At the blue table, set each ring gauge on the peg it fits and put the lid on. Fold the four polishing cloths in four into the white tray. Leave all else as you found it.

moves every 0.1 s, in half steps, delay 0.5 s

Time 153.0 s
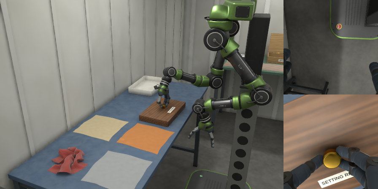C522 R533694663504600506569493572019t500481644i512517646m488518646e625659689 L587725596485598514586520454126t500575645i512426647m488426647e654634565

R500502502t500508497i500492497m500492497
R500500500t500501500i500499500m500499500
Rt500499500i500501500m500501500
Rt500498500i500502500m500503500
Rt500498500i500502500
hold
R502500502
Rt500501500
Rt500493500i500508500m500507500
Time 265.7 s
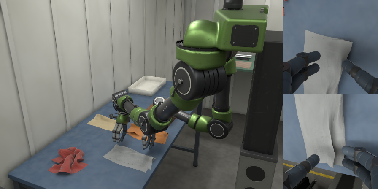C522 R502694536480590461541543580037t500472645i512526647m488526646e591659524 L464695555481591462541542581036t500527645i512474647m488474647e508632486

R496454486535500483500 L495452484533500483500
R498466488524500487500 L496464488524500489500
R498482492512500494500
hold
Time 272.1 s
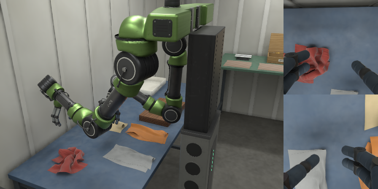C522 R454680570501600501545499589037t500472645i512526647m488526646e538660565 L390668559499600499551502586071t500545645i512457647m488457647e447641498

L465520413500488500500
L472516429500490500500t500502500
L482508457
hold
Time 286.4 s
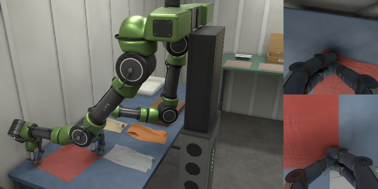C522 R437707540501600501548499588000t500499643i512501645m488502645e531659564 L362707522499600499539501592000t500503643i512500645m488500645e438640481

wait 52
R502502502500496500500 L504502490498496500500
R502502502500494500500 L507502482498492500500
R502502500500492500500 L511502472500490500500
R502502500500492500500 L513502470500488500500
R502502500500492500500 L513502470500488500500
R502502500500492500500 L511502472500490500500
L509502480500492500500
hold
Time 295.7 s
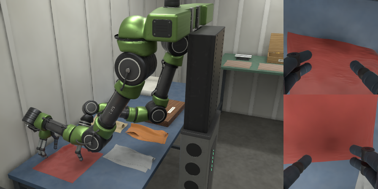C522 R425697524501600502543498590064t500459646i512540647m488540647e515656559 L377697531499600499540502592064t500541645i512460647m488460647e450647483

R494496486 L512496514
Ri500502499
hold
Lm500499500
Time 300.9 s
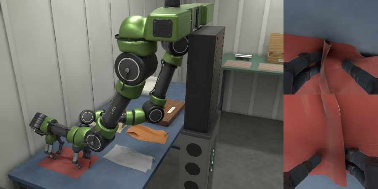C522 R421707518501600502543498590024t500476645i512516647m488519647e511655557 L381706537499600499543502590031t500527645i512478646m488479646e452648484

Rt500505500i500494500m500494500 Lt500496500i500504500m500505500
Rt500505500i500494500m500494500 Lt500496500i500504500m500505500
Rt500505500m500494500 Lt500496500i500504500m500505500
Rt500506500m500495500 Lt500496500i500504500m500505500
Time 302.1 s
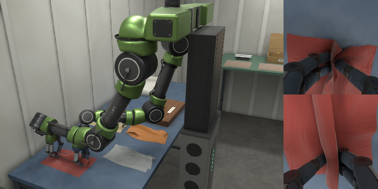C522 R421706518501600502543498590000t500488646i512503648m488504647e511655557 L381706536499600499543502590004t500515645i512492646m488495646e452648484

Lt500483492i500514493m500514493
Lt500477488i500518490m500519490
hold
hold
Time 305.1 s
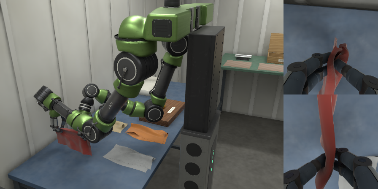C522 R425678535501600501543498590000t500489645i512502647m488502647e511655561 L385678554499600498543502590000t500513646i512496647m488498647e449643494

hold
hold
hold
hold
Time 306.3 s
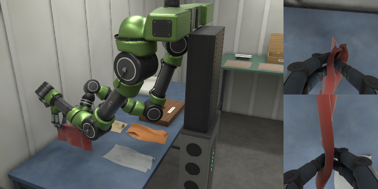C522 R426675539501600502544498590000t500489645i512502647m488502647e511655562 L386675558499600498543502590000t500513646i512496647m488498647e447642496

R508532508484500509500 L506530508484500511500
R508530510484500509500 L506528512486500508500
R510526512486500508500 L508526514488500508500
R513524516490500506500 L511522518490500506500
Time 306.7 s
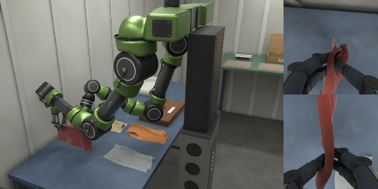C522 R426676539500600500544500590000t500489645i512502647m488502647e511656562 L386676558498600497543504590000t500513646i512496647m488498647e448642496

R517522519492500504500 L515520522492500504500
R517520523494500504500 L515516523494500504500
R517518523492500504500 L515516525494500504500
R517518525492500504500 L515518525494500504500
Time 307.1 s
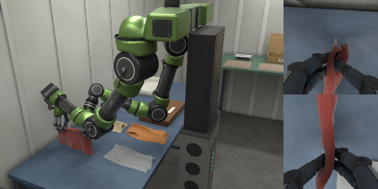C522 R426681540495599491543511589000t500489645i512502647m488502647e517657564 L386681559493599488543514589000t500513646i512496647m488498647e449642498

R519520525492500504500 L517518527492500504500
R519522527492500504500 L517520527492500504500
R519522527492500504500 L517518529492500506500
R519522529492500504500 L517518529492500506500
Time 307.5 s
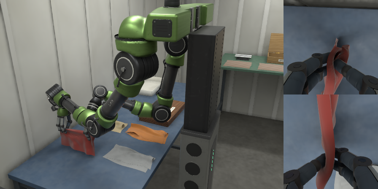C522 R429685544492599486543516589000t500489645i512502647m488502647e523658565 L388685563491598483543519588000t500513646i512496647m488498647e451642501

R519520529492500504500 L519518529492500506500
R521522529492500504500 L519520529492500506500
R521522527490500504500 L519520529492500504500
R519522527490500504500 L517520527490500504500
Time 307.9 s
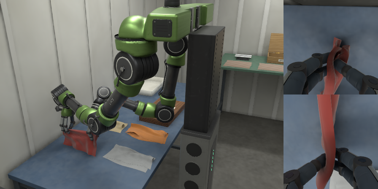C522 R431688549489598481543522588000t500489645i512502647m488502647e527659566 L391689568488597478542525587000t500513646i512496647m488498647e452641504

R519522527490500506500 L517518529492500506500
R519520527492500506500 L517518527492500506500
R519520527492500504500 L517518527492500506500
R519518527492500504500 L517516527492500504500
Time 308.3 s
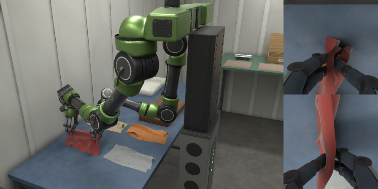C522 R434692554487596477542527587000t500489645i512502647m488502647e532659566 L394692573485595474541530586000t500513646i512496647m488498647e453639508

R519518527 L517514527494500504500
R519516525494500504500 L517514525494500504500
R517516525494500502500 L515514525496500504500
R517516523494500502500 L515514523494500504500
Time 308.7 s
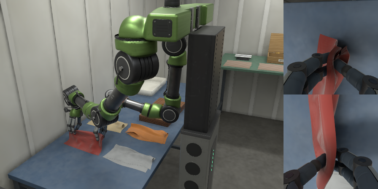C522 R437695559483594471541533585000t500490645i512502647m488502647e535660566 L397696578482593468540536584000t500512646i512496647m488498647e454637512

R517516523494498502500 L515514525
R517516523494500504500 L515514525494500504500
R517514523494500504500 L515512523
R513510516 L511508516496500502500
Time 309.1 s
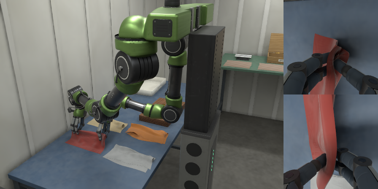C522 R440698564481593467540538583000t500490645i512503647m488502647e538660566 L400699583480591464539541582000t500512646i512496647m488498647e454633517

L506502508
hold
hold
hold
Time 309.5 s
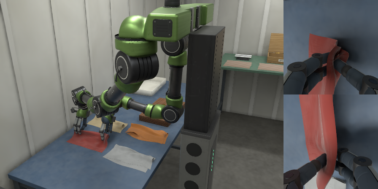C522 R442701568479591464539542582000t500490645i512503648m488502647e538660565 L402701587478589461538545581000t500512646i512496647m488498647e454629523

hold
Rm500483491
Rt500516491i500487492m500489493 Lt500483491i500512493m500512493
Rt500502497i500503497m500505498 Lt500497497i500496498m500496498
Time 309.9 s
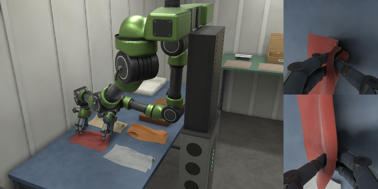C522 R443702570478590462539543581000t500490645i512503648m488502647e539660565 L403702589478589460538546580000t500512646i512496647m488498647e454626526

Rt500487500i500519499m500520500 Lt500511500i500482500m500481500
Rt500483502i500522500m500523501 Lt500515501i500479501m500478500
Rt500483502i500521500m500521501 Lt500515502i500481501m500479501
Rt500492501i500510500m500510500 Lt500508500i500491500m500489500
Rm500503500 Lt500502500m500496500
hold
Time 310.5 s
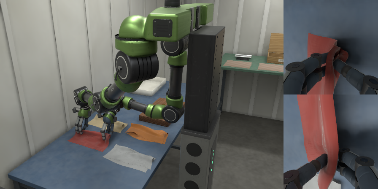C522 R443702570479590462539543581000t500490644i512505646m488504645e539660565 L403702589478589460538546580000t500512644i512494646m488495646e454626526

hold
hold
hold
L502498494
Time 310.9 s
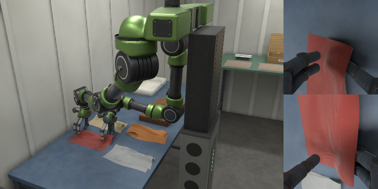C522 R443702570479590462539543581036t500473646i512526646m488526646e539660565 L403702589478589460538546580035t500527645i512475647m488474647e454626526

hold
L500498494
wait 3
R506492504 L506492504
R510484512 L508486510
R513478518 L513480516
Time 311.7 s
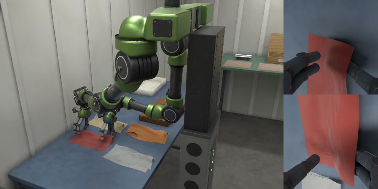C522 R443702570479590463539543581036t500473646i512526646m488526647e539660565 L403702589478589460538546580035t500527646i512474647m488474647e454626525

R513474520 L513478516
R511468518506502496500 L513476516
R509458516512506490500 L510470514504500498500
R506450514521510483500 L508462508512500494500
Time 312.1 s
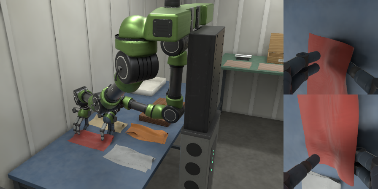C522 R444702570479590463539543581036t500473646i512526646m488526647e539660565 L403702589478589460538546580035t500527646i512474647m488474647e454626525

R506442514525514479500 L506454502522500489500
R511442520525522479500 L506448494527500485500
R517446529523526481500 L506444490529498485500
R527452541521530483500 L505446484528492487500
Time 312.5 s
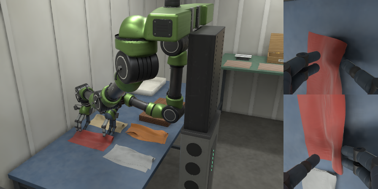C522 R446697574479591464540541582036t500473646i512526646m488526647e539660565 L405698592478589460538546580035t500527646i512474647m488474647e455625527

R534458551520532485500 L505448478528484487500
R538460557518536485500 L505450472526480489500
R538462559518536485500 L505452468526478489500
R538462557518536485500 L505454466524478489500
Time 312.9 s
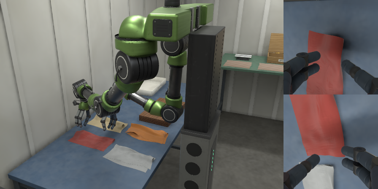C522 R447688578488597479552525582036t500473646i512526646m488526647e538660566 L406691593484594471541533585035t500526646i512474647m488474647e456630523

R534464555518534485500 L505456468524478489500
R525474537512524490500 L505468476516484491500
hold
hold
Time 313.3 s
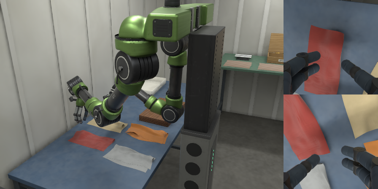C522 R453681587494599491569511572036t500473646i512526646m488526647e538660565 L407682590492599486535515593035t500526646i512474647m488474647e456637514

hold
hold
R500498498
hold
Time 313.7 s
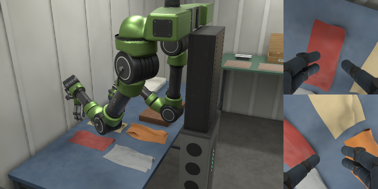C522 R458675596501600500581499558036t500473646i512526646m488526647e537660566 L408675586499600498524502597035t500526646i512474647m488474647e458642506

R512496510500508500500 L502500496500498500500t500503500i500498500m500498500
R531490533500520500500 L504500492500494500500
R548486554500532500500 L506502490500490500500t500505500i500495500m500496500
R556484564502538500500 L508502488500490500500
R560484566502540500500 L508504488500488500500t500505500i500495500m500495500
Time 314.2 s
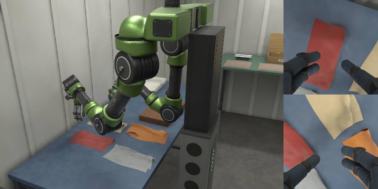C522 R458675596501600501581499558036t500473646i512526646m488526647e537660566 L408675586499600498524502597035t500526646i512474647m488474647e458643506

R560484566502540500500 L508502486500488502500t500503500
R558484566500540498500 L508502486500488500500t500505500i500495500m500495500
R558484566500542498500 L508504486500488500500m500496500
R558484566502542498500 L508504488500488500500t500505500i500495500m500495500
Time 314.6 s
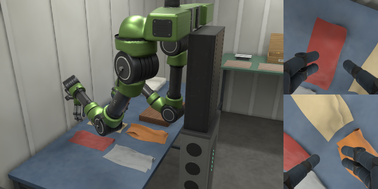C522 R464674602501600500588499548036t500473646i512526646m488526647e538660565 L408675585500600498520502598042t500530646i512471647m488471647e459643505

R558484566502540500500 L508502488500488500500i500496500m500496500
R562484566502540500500 L508502486500488500500t500505500i500495500m500495500
R566484562500540500500 L508502486500488500500i500496500m500496500
R572486560502540498500 L508502486500488500500t500505500i500495500m500495500
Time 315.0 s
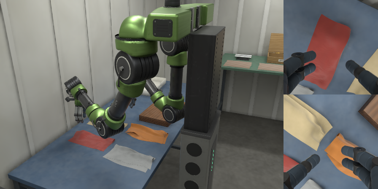C522 R474671614501600500597499525036t500473646i512526646m488526647e540660564 L409676583500600498513502599051t500535646i512467647m488467647e460645503

R576488555502540498500 L508502488500488500500i500496500m500496500
R582492551502540498500 L508502486500488502500t500505500i500495500m500494500
R586492549500542498500 L508504486500488502500i500496500m500496500
R588494549500542498500 L508504486500488500500t500505500i500495500m500495500
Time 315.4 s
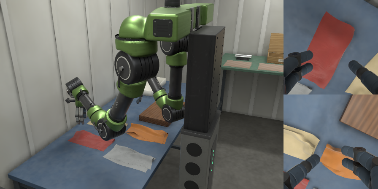C522 R484669626501600499600499500036t500473646i512526646m488526647e539660564 L410677581500600498506502600061t500540646i512462647m488462647e462647501

R590492549502540498500 L508502486500488500500i500496500
R590494549502540498500 L508504486500488500500t500505500i500495500m500495500
R588492547502540500500 L508502486500488500500i500496500
R588492547500540500500 L508502488500488500500t500505500i500495500m500494500
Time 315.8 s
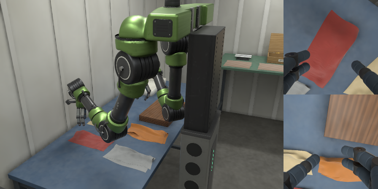C522 R497667636501600499597499476036t500473646i512526646m488526647e539660565 L412678579500600498499502600071t500545646i512457647m488456647e464648499

R588492547500540498500 L508502488500488500500i500496500m500496500
R573494539500534498500 L508502488500490500500
R545496522
hold
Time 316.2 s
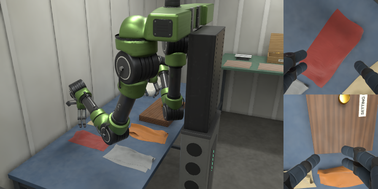C522 R513666644501600499588499453036t500473646i512526646m488526647e538660567 L413678577500600498491502600081t500550646i512452647m488452647e466650497

hold
L500500498
hold
hold
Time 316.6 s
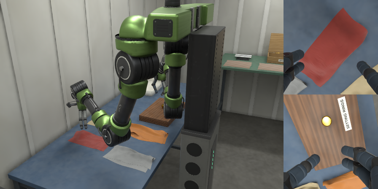C522 R527665652501600498576498435036t500473646i512526646m488526647e539659571 L414679575500600498485502599089t500554646i512448647m488448647e468651495

L500498496
R502498498 B500499500
L500498492 B500498500
L500498492 B500497500
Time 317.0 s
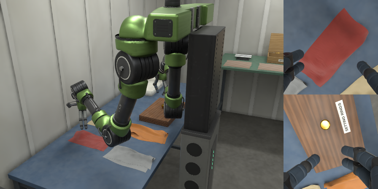C522 R528665653501600498575498434036t500473646i512526646m488526647e539659572 L414679575500600498484502599089t500554646i512447647m488447647e468651495

L500498492 B500497500
L498500490 B500496500
L498500488 B500496500
L496500486 B500495500
L495498484 B500495500
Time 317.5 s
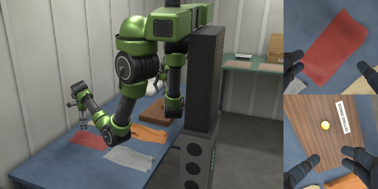C522 R528665653501600499575498434036t500473646i512526646m488526647e539659572 L414679575500600498484502599089t500554646i512447647m488447647e468651495

L495498482 B500494500
L495498482 B501493500
L495498482 B501492500
L493500482 B500492500
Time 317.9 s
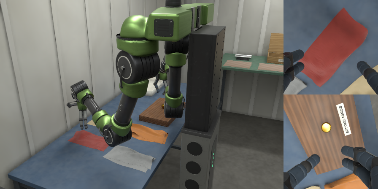C522 R529665655501600498575498434036t500473646i512526646m488526647e540659574 L414679575500600498484502599089t500554646i512447647m488447647e469651496

L493500480 B500492500
L493498476 B500491500
L493498476 B500491500
L491498476 B500490500
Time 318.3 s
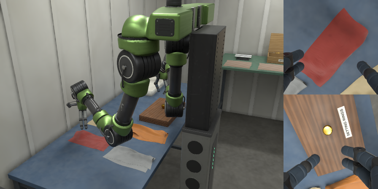C522 R530665657501600499575498434036t500473646i512526646m488526647e541659576 L414679575500600498484502599089t500554646i512447647m488447647e470652497

L491498474 B500489500
L489498472 B500489500
L491500472 B501489500
L491500470 B501488500
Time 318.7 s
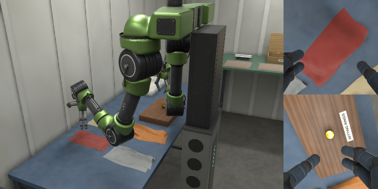C522 R531665660501600499575498434036t500473646i512526646m488526647e542659579 L414679575500600498484502599089t500554646i512447647m488447647e471652499

L489500468 B500487500
L489498470 B500487499
L491496470 B500487499
L489498468 B501486500
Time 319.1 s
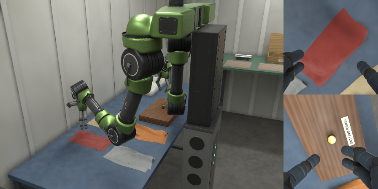C522 R533665664501600498575498434036t500473646i512526646m488526647e544659583 L414679575500600498484502599089t500554646i512447647m488447647e473653501

L487500464 B500486500
L487500464 B500485500
L487500464 B500485500
L489498464 B501484500
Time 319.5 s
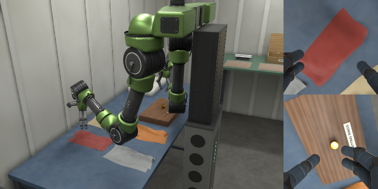C522 R535665669501600499575498433036t500473646i512526646m488526647e546659588 L414679575500600498485502599089t500554646i512447647m488447647e475654503

L487498464 B501485500
L487498462 B501484500
L485498461 B500484500
L485500459 B500483500
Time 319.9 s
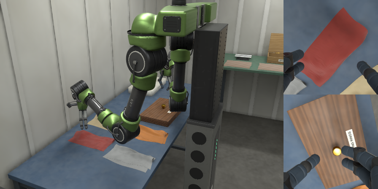C522 R537665675501600499575498433036t500473646i512526646m488526647e548659593 L414679575500600498484502599089t500554646i512447647m488447647e478654507

L487500460 B500483500
L487498458 B501483500
L487498460 B500483500
L485498459 B500482500
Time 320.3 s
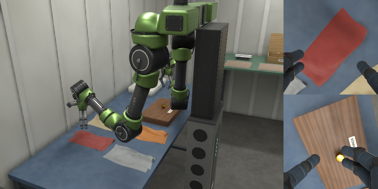C522 R540665681501600499575498433036t500473646i512526646m488526647e551659599 L414679576500600498484502599089t500554646i512447647m488447647e480655510

L485500459 B500482499
L485498459 B501482499
L485498459 B501482500
L483500459 B501482500
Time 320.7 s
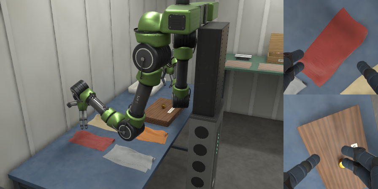C522 R543665687501600499575498433036t500473646i512526646m488526647e553659606 L414679575500600498484502599089t500554646i512447647m488447647e483655514

L482500457 B500482500
L484500457 B500482500
L486498456 B500481500
L486498456 B501481500
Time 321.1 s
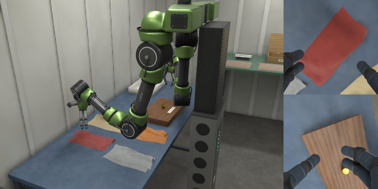C522 R546665694501600499575498433036t500473646i512526646m488526647e557659613 L414679576500600498485502599089t500554646i512447647m488447647e486655519

L484498457 B501481500
L483500459 B501482500
L483500459 B500482499
L484500457 B500482500
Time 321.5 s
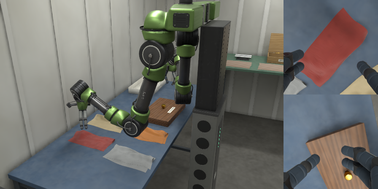C522 R549665701501600499575498433036t500473646i512526646m488526647e559659620 L414679575500600498485502599089t500554646i512447647m488447647e489656524

L484498455 B500481500
L484498457 B501481500
L485498459 B501482500
L485500461 B500482500
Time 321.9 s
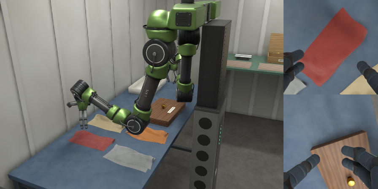C522 R552665708501600498575498433036t500473646i512526646m488526647e562659627 L414679576500600498485502599089t500554646i512447647m488447647e491656530

L485500459 B500482500
L484498457 B500482500
L485496459 B501483500
L485498461 B501483499
